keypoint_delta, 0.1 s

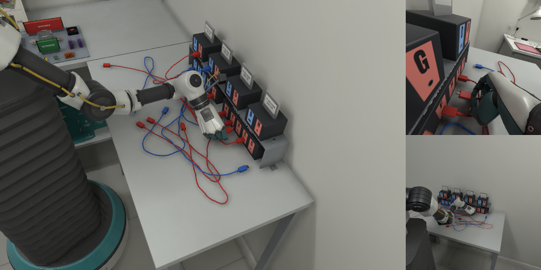R 119 809 719, 41 91 9, 30 -4 -95, 0, tips 16 37 106, 19 52 108, 6 45 63, -10 43 56, -22 42 51. Base. Camera 825, 4 75 66, 100 -6 0

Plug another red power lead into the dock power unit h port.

R503503502499499504501499496t503509496i502491495m500500500r500499500l500500500 B500500500
